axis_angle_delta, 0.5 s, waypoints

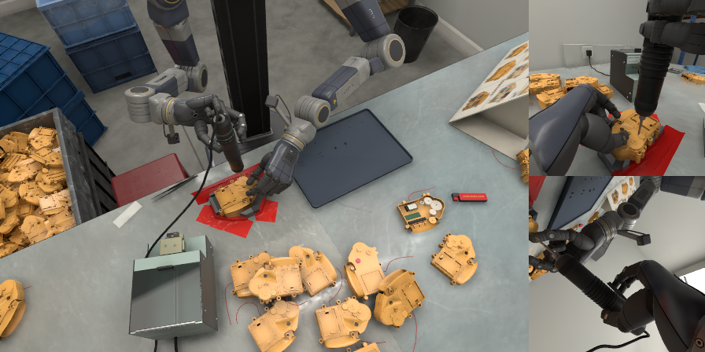R 465 -156 204, 95 28 11, -28 96 -1, 38, tips 20 21 125, 23 76 126, 6 73 125, -10 43 56, -22 42 51. L 504 -131 55, 5 -75 -66, -91 24 -34, 12, tips 16 -28 124, 15 -67 125, 6 -43 74, -10 -41 67, -21 -39 60. Base. Camera 883 -178 738, -50 11 -86, 28 96 -4

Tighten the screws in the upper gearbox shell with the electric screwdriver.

right position: 5.1 0.0 -0.9; rotation: -0.70 -0.18 -0.69 0.5; gripper: 2.3; thumb: -0.4 1.0 -0.2; index: 0.0 -0.6 -0.1; middle: 0.0 -0.5 -0.1; ring: 0.0 0.0 0.0; little: 0.0 0.0 0.0
left position: 0.0 -0.1 -0.4; rotation: 0.98 0.06 0.19 0.4; gripper: 1.9; thumb: -0.5 0.6 0.1; index: 0.0 0.0 0.1; middle: 0.0 0.0 0.0; ring: 0.0 0.0 0.0; little: 0.0 0.0 0.0
base: 0.0 0.0 0.0
